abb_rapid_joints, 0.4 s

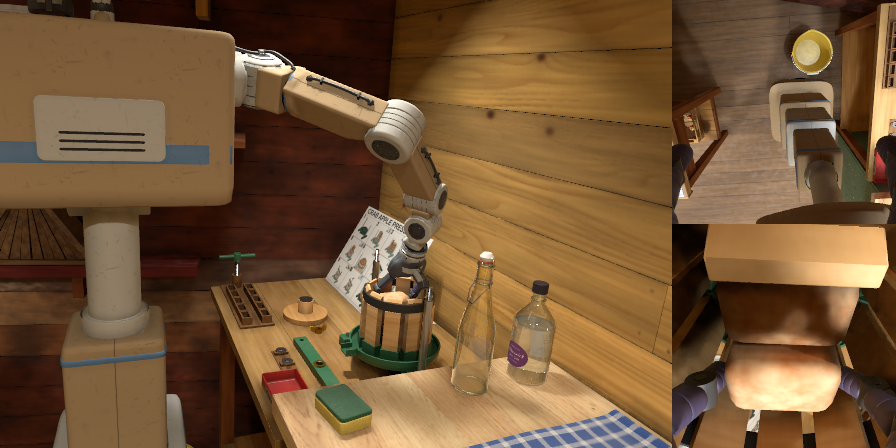R joints 106 135 -144 81 -32 14 -52, 29 -631 973, 40 1 -91, -3 100 0, 71, tips 0 -45 146, 0 43 146. L joints 157 -9 -147 70 -50 83 -106, 390 123 1491, 0 0 -100, 0 -100 0, 126, tips 0 75 146, 0 -74 147. Torso joints 758. Base. Camera -1060 -61 1476, 91 -34 -25, -33 -94 6
T_ROB_R: MoveAbsJ [106.0,135.0,-143.6,80.6,-32.2,14.0,-51.7], vmax, fine, tool0;
T_ROB_R: g_MoveTo 71.5;
T_ROB_R: Set_thumb [0.0,-45.2,145.8];
T_ROB_R: Set_index [0.0,42.8,146.2];
T_ROB_L: MoveAbsJ [156.5,-9.0,-146.7,70.2,-49.9,82.7,-105.8], vmax, fine, tool0;
T_ROB_L: g_MoveTo 126.1;
T_ROB_L: Set_thumb [0.0,74.6,146.0];
T_ROB_L: Set_index [0.0,-74.1,146.5];
Set_torso [758.1];
Set_base [0.0,0.0,0.0];

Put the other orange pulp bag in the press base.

T_ROB_R: MoveAbsJ [111.2,135.5,-146.1,76.5,-33.5,13.5,-54.7], vmax, fine, tool0;
T_ROB_R: g_MoveTo 56.6;
T_ROB_R: Set_thumb [0.0,-21.5,141.9];
T_ROB_R: Set_index [0.0,6.1,137.2];
T_ROB_L: MoveAbsJ [156.4,-8.8,-146.4,70.5,-50.1,82.3,-105.7], vmax, fine, tool0;
Set_torso [759.3];
